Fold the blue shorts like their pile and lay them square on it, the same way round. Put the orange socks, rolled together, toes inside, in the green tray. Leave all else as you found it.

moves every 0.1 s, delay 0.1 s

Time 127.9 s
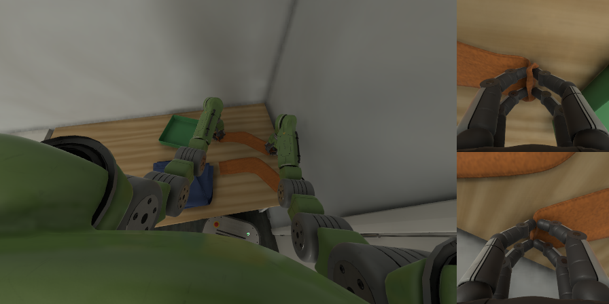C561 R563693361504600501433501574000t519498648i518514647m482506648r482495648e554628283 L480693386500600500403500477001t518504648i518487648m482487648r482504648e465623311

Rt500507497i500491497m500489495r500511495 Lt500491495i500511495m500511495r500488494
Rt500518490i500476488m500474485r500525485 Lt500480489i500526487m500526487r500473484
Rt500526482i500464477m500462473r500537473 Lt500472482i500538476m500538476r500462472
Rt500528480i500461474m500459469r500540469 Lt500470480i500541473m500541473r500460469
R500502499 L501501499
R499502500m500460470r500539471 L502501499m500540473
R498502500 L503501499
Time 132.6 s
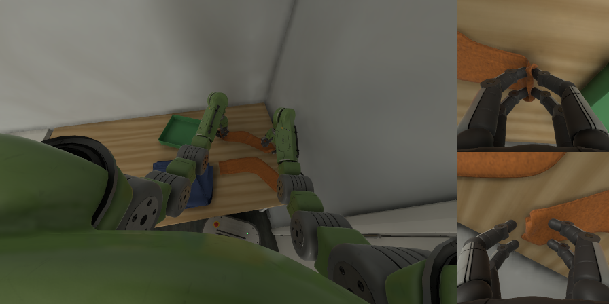C561 R559687364501600501427500568050t519467647i518533647m482534647r482467647e553625285 L486686386500600500403500476000t518502647i518487647m482488647r482503648e467622311

R499499501501496502500
R498500501500496501500t500501500i500499500m500499500r500501500
R498500500500496501500
R499500500501496502500
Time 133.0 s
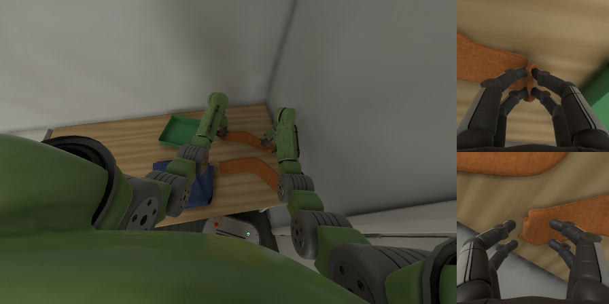C561 R558687365499600502423498564049t519467647i518533647m482533647r482467647e553625286 L486686386500600500403500476000t518502647i518487647m482488647r482503648e467622311

R499500500501497502500
R499501500500498501500t500501500m500499500r500501500
R498502501500498500500
R498505501
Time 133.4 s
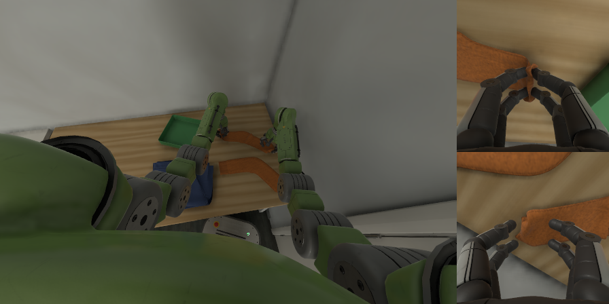C561 R557687365497600502421496561048t519468647i518532647m482533647r482467647e553624287 L486686386500600500403500476000t518502647i518487647m482488647r482503648e467622311

R498507500
R499506500
R500505500
R499505499
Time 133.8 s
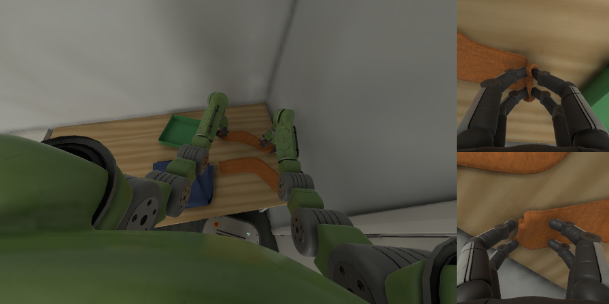C561 R557690366497600502420496560048t519468647i518532647m482533647r482468647e553624287 L486686386500600500403500476000t518502647i518487647m482488647r482503648e467622311

R499505499
R500504499
R500504499
hold
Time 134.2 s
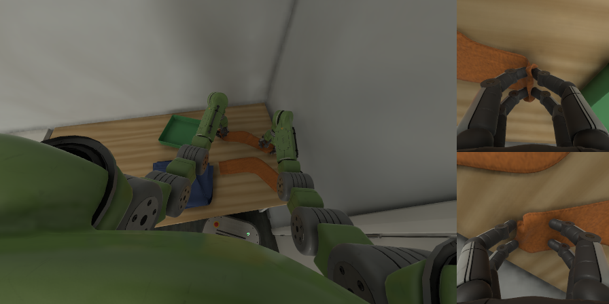C561 R557692366497600502421497561048t519468647i518532647m482533647r482468647e553624287 L486686386500600500403500476000t518502647i518487647m482488647r482503648e467622311

hold
R500502499500500501500r500501500
hold
R500502498
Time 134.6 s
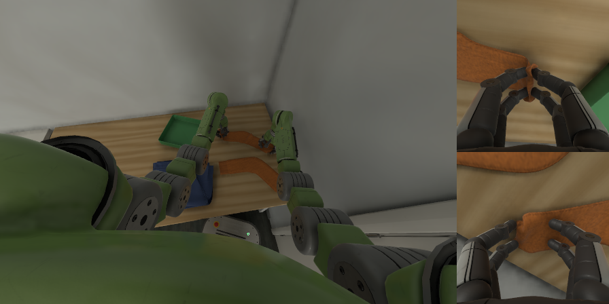C561 R557692366497600503421496561048t519468647i518532647m482532647r482468646e553624288 L486686386500600500403500476000t518502647i518487647m482488647r482503648e467622311

Rt500502500i500497500m500497500r500502501
R499502499t500505500i500494500m500494500r500504501
Rt500505500
R498502500t500505500i500494500m500494500r500505500
R497502500t500505500i500494500m500494500r500505500
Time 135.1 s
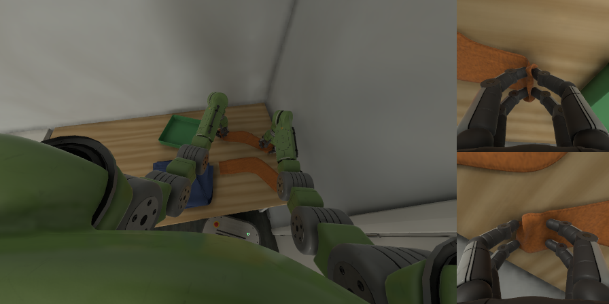C561 R556692367498600503421496561037t519474647i518527647m482527647r482470647e553624288 L486686386500600500403500476000t518502647i518487647m482488647r482503648e467622311

R497502500t500505500i500494500m500494500r500505500
R497502499t500505500i500494500m500494500
R497502499t500505500i500494500m500494500r500504501
R498502499t500505500i500494500m500494500r500504501
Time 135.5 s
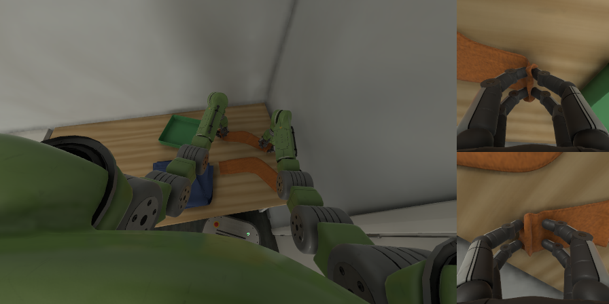C561 R555692368497600503421496561024t519480647i518520647m482520647r482475646e552624289 L486686386500600500403500476000t518502647i518487647m482488647r482503648e467622311

R498502500t500505500i500494500m500494500r500504500
R497502500t500505500i500494500m500494500r500505500
R497502500t500505500i500494500m500494500r500505500
R498502500t500505500i500494500m500494500r500505500
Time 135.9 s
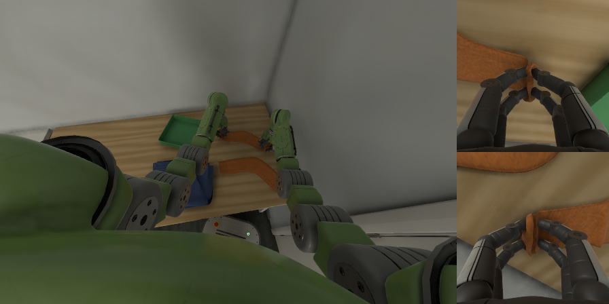C561 R554692369497600503421496561011t519486647i518513647m482513647r482480646e552623290 L486686386500600500403500476000t518502647i518487647m482488647r482503648e467622311

R498502500t500505500i500494500m500494500r500505500
R498502499t500505500i500494500m500494500
R498502499t500506499i500494499m500494499r500505500
R498502499t500507499i500493499m500494499r500505500
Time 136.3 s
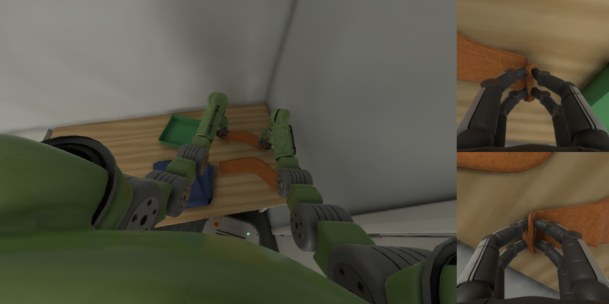C561 R553692369497600503420496560003t519489648i518509647m482507647r482484647e552623290 L486686386500600500403500476000t518502647i518487647m482488647r482503648e467622311

R498502500t500502499i500498499m500494499r500505500
R497502500m500495500r500505500
Rm500495500r500506500
Rt500506497i500493497m500494497r500506497
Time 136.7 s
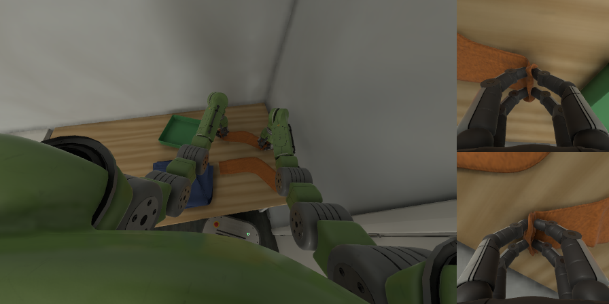C561 R552692370497600503421496561004t519489648i518509647m482504648r482486648e551622291 L486686386500600500403500476000t518502647i518487647m482488647r482503648e467622311

Rt500517492i500478489m500480488r500521490
Rt500526485i500465478m500467476r500534479
R500502498t500530482i500461472m500463471r500539474
Ri500461473m500463472r500539475
R500501498 L500498499
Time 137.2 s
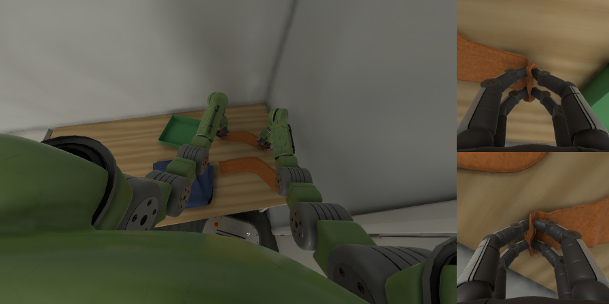C561 R552692370497600503421496561001t519491647i518508647m482503646r482487646e551622291 L486686386500600500403500476000t518502647i518487647m482488647r482503648e467622311

R500495497 L501494498
R499488496499501499500 L502489498500501500500
R499482496 L503486497
R499479494499501499500 L504484496
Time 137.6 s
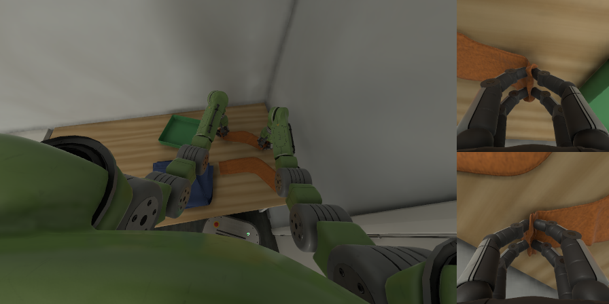C561 R552688369498600502421497561001t519491647i518508647m482503646r482487646e551622290 L486683386500600500403500477000t518502647i518487647m482488647r482503648e467621310

R499478492498501498500 L504484493500501499500
R500478490498502498500 L504483492
R501479487 L505484489500501500500
R502480483499502500500 L506485486500501500500
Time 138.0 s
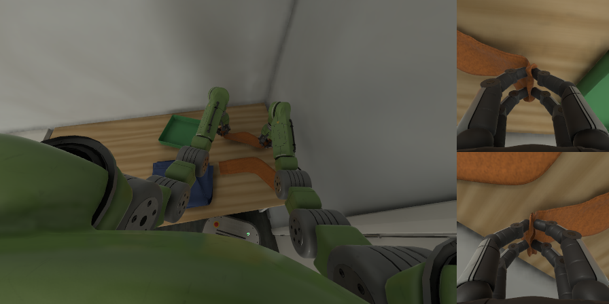C561 R552679365500600500422500563001t519491647i518508647m482503646r482487646e550623287 L488676383500600500402500479000t518502647i518487647m482488647r482503648e467621308

R503482478 L506487480500501500500
R504483473499502500500 L507487476500501500500
R504486469 L507489473
R505488468500502499500 L507491472499501500500
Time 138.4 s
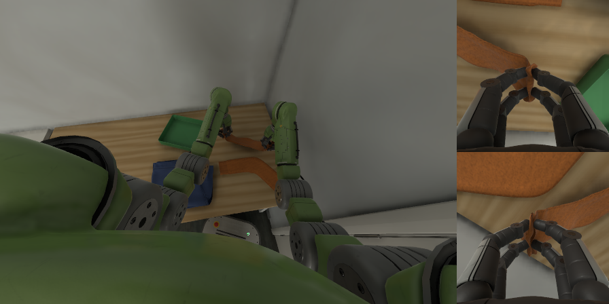C561 R553672355500600500424500565001t518491647i518508647m482503646r482487646e551626279 L491671374500600501402501480000t518502647i518487647m482488647r482503648e467623301

R505492468499502500500 L507494472499502500500
R505496470499502500500 L506497473e499507481
R505500471 L506500473e498509481
R505502471499502500500 L505503473499501500500
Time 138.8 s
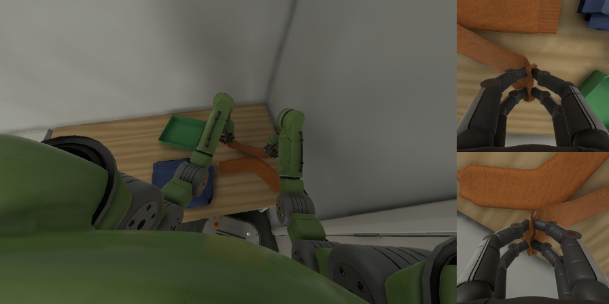C561 R555670342500600500426500567001t518491647i518508647m482503646r482487646e551630268 L494670362500600501402501481000t518502647i518487647m482488647r482503648e466626292

R505504472499502500500 L505504474
R505505474 L505505476500501500500
R504506476500501500500 L504506478500501500500
R503507479 L503507480500501500500
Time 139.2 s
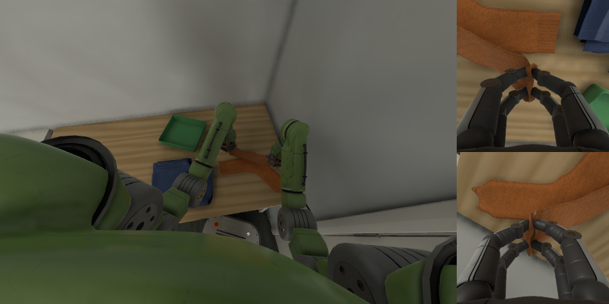C561 R557673331500600500427499568001t518491647i518508647m482503646r482487646e551633258 L496672352500600501401500483000t518502647i518487647m482488647r482503648e465629284

R503508482499501500500 L503507482
R503507484499501499500 L503507485499501500500
R502504490 L501504491
hold
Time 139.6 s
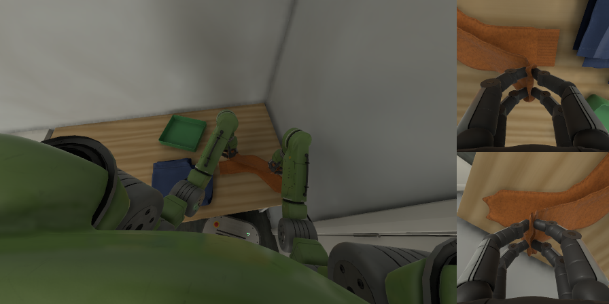C561 R558675325500600500428500569001t518491647i518508647m482503646r482487646e551635252 L497675347500600500401500484000t518502647i518487647m482488647r482503648e463630280

R500500499
hold
hold
hold
hold
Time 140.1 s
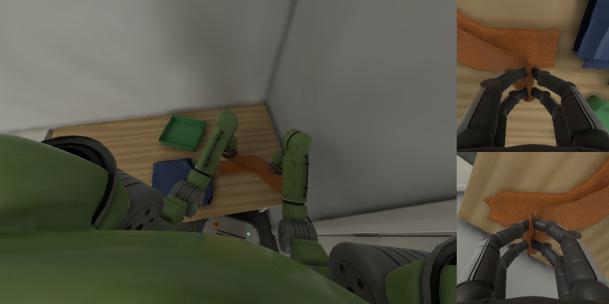C561 R559675325500600500428500569001t518491647i518508647m482503646r482487646e551634251 L497675346500600500401500484000t518502647i518487647m482488647r482503648e463630279

R500501496500501500500 L500501495
R501503493 L501503492
R501505490 L502505489
R501506489 L502507489501500500500
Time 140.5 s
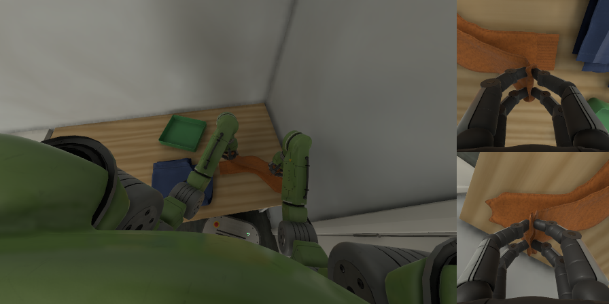C561 R559677323500600500428501570001t518491647i518508647m482503646r482487646e551635249 L498676344500600500401500484000t518502647i518487647m482488647r482503648e463631277

R501508489 L501509489
R501511489 L501511489
R501512490 L502513490
R501513491 L501514491
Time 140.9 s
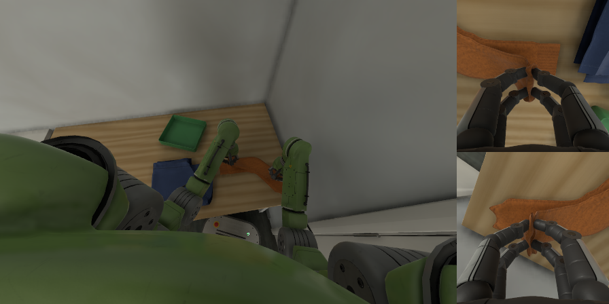C561 R559681319500600500428500570001t518491647i518508647m482503646r482487646e550637245 L498681340500600501401500484000t518502647i518487647m482488647r482503648e461633273

R501514493 L500514492
R501514493 L500515493
R501513494501500501500 L500514495
R500512495 L500513496
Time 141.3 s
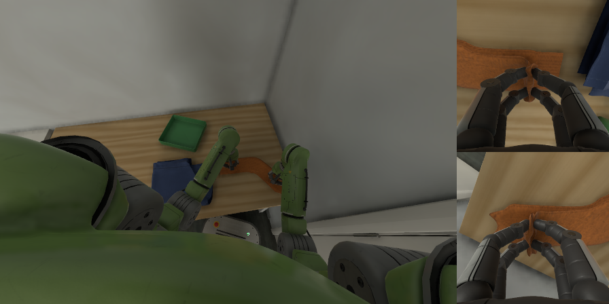C561 R560687316500600500428500570001t518491647i518508647m482503646r482487646e550639241 L499687337500600500401500484000t518502647i518487647m482488647r482503648e460635271

R500511497500500500500 L500511497
R500509498 L500509498
hold
R499501499 L499501499
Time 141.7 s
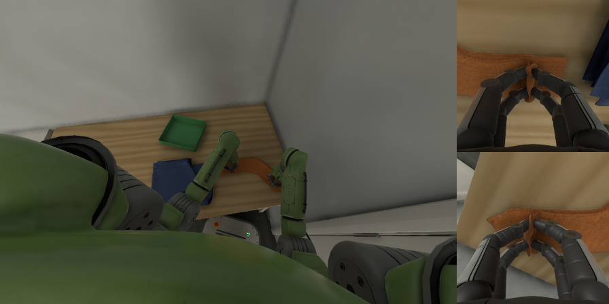C561 R560691315500600500428500570001t518491647i518508647m482503646r482487646e550640240 L499691337500600500401500484000t518502647i518487647m482488647r482503648e459636270

hold
hold
L500500499
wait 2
L499501499
hold
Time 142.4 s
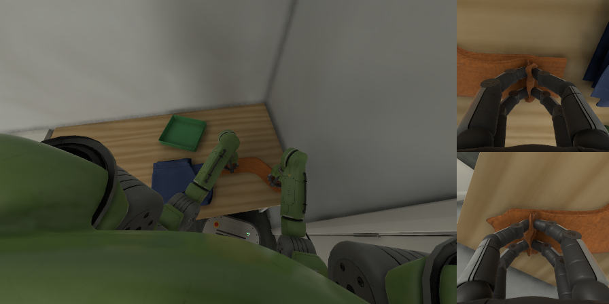C561 R560691315500600500428500570001t518491647i518508647m482503646r482487646e550640240 L499691337500600501401500484000t518502647i518487647m482488647r482503648e459636270

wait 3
R500500499
R501500499t500523486i500467478m500470478r500533480 L499499499t500476484i500536478m500535478r500466475
R501499498t500505495i500489492m500493493r500513493 L498499499t500495494i500518491m500517491r500487490
R501499497t500484500i500515500m500520500r500489500 L497500499t500515499i500496498m500495498r500513498
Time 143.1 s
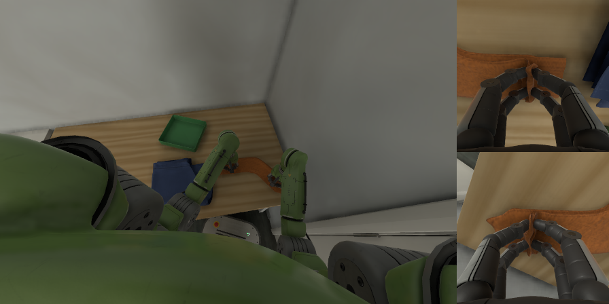C561 R560691315500600500428500570001t518491647i518508646m482503646r482487646e550640239 L498691336500600501401500484000t518503647i518487647m482488647r482503648e459636270

R502500497t500478501i500524501m500528501r500481501 L497500499t500520500i500489500m500488500r500520499
R502500497t500477500i500528501m500530501r500477501 L497500499t500521500i500484501m500484501r500522500
R502499497t500489500i500516501m500516501r500486501 L497499499t500511500i500490501m500489501r500514501
R502499497t500498500i500505500m500505500r500495500 L497499499t500502500m500496500r500505500
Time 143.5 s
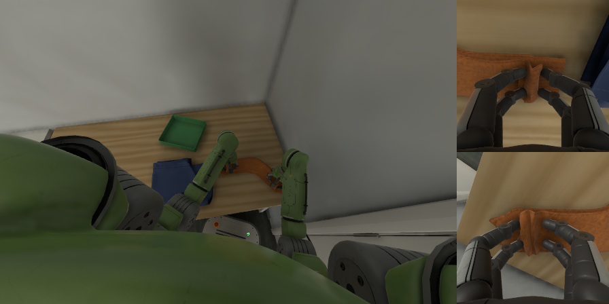C561 R561691314500600500428500570047t518468646i518531647m482531646r482470646e550640239 L497692336500600500401500484031t518524646i518478646m482477646r482523646e459636269

R502500497 L497499499r500499500
R502500497r500501500 L497500499
R502499497i500499500m500499500 L497500499
R502499497 L496499498
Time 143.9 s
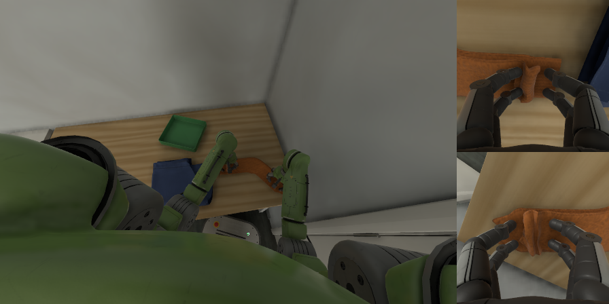C561 R562691313500600500428500570048t518468647i518533647m482532647r482468647e550640238 L496692336500600501401500484032t518524646i518476646m482476646r482524646e458636269

R502500497 L496499498
R502500497 L498499499
R502499497
R502499497 L500498499
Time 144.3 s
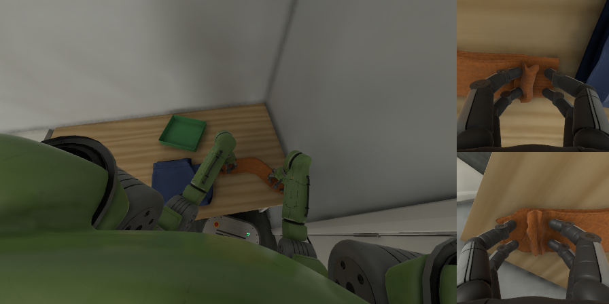C561 R563691312500600500428500570048t518468647i518532647m482532647r482468647e550640237 L495691336500600501401500484032t518524647i518476646m482476646r482524646e458636268

R502500497 L500497499
R502500497
R501499497 L500498499
R501499498
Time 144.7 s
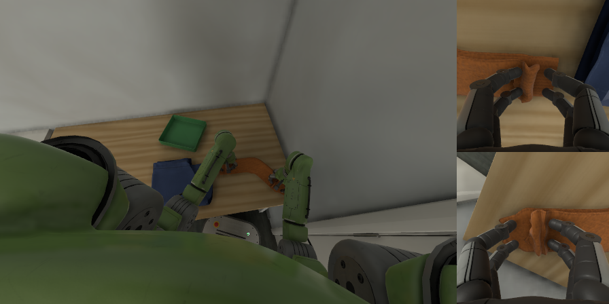C561 R564691311500600500428500570048t518468647i518532647m482532647r482468647e549640236 L495691336500600501401500484032t518524647i518476646m482476646r482524646e458636268

hold
hold
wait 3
L499499500
hold
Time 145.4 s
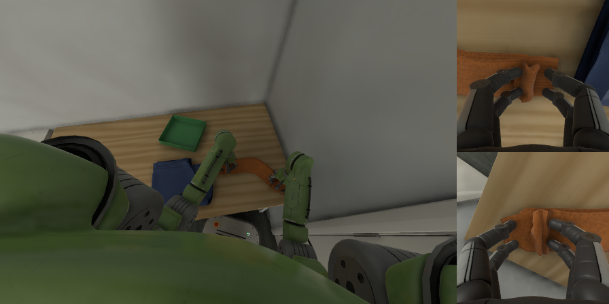C561 R564691311500600500428500570048t518468647i518532647m482532647r482468647e550640236 L495690336500600501401500484032t518524647i518476646m482476646r482524646e458636268

hold
hold
Rt500503499i500496499m500497499r500503499 L500495499
R499498499t500506498i500491498m500491498r500509498 L500491499
R500497498t500502500i500497500m500497500r500502500 L500487499
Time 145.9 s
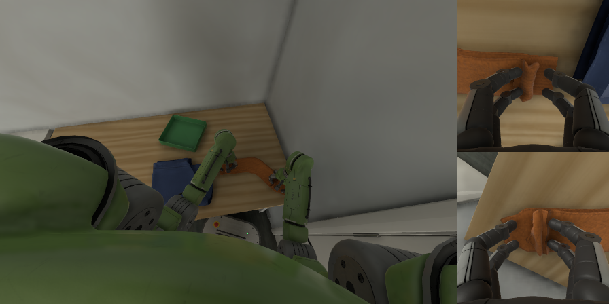C561 R564691311500600500428500570042t518471646i518529646m482529646r482471646e549640236 L495689336500600501401500484032t518524647i518476646m482476646r482524646e458635268

Rt500499501i500502501m500502501r500499501 L500485499
R500498497t500497501m500504501 L500481500499499500500
R500498496 L500479500
R502498496r500499500 L497476501
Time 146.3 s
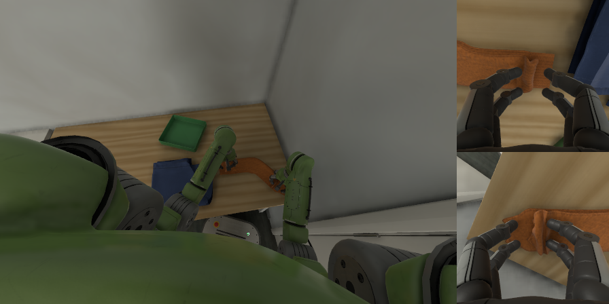C561 R564690310500600500428500570044t518470647i518530647m482530647r482470647e549640236 L495681336500600500401500483032t518524647i518476646m482476646r482524646e459633270

R503498495 L492473502
R504498494 L486471504
R506499493 L480472506500500501500
R506499494e499501498 L475476507e497484501
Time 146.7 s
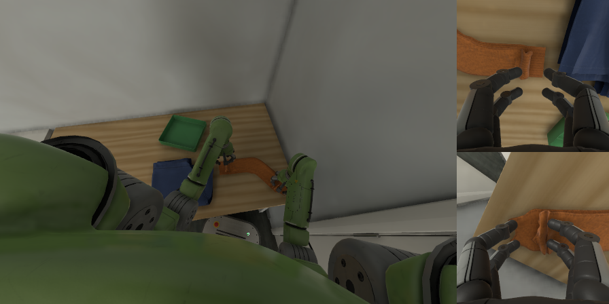C561 R566690308500600500428500570045t518469647i518530647m482530647r482470647e549639234 L490669338500600500401500484032t518524647i518476646m482476646r482524646e459628271

R505500494501499500500e500502499 L471481507e496482499
R505500495502500500500e499503497 L465485508e494482498
R504500495502500500500e499503497 L458488509e494484498
R503500495502500500500 L453489510e494487500
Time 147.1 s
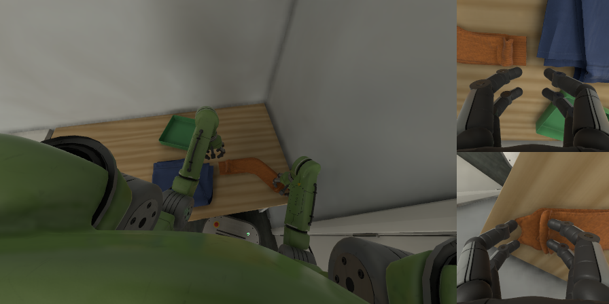C561 R569690306499600502428498570045t518469647i518530647m482530647r482470647e548641232 L475663342500600500401500484032t518524647i518476646m482476646r482524646e456621270

R503501495502500500500e499500496 L450491510e494490502
R503501496502500500500 L450493509e494493505
R502502497502500500500 L452495509
R501502497 L455496509
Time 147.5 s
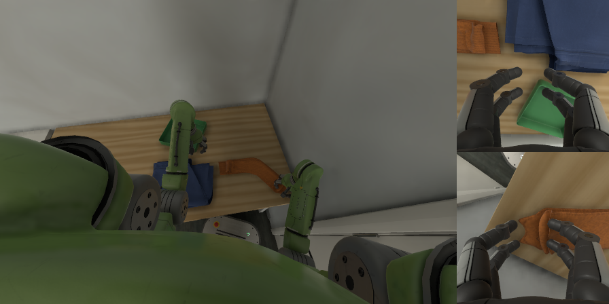C561 R570691305499600505428496569045t518469647i518531647m482530647r482470647e548642230 L454660346500600500401500484032t518524647i518476646m482476646r482524646e454618272

R501502498e499501498 L457497508e493496510
R501503499 L459497507
R501503499 L461497506
R500503498 L465498505
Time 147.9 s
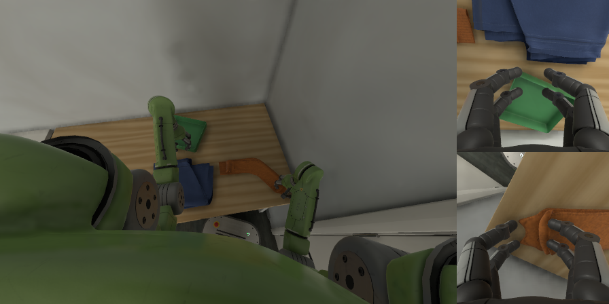C561 R570692305499600505428496569045t518469647i518531647m482530646r482470647e547642229 L436659350500600499401500484032t518524647i518476646m482476646r482524646e451617277

R500504498 L470498505
R500504498 L475498504
R500505498 L481498503
L490499501
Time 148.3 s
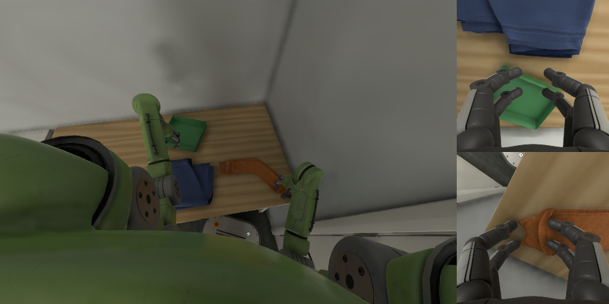C561 R570693305499600506428495570045t518469647i518530646m482530646r482470647e548642229 L425659352500600500401500484032t518524647i518476646m482476646r482524646e448617281

R501504498
L500499499
L501499499
hold
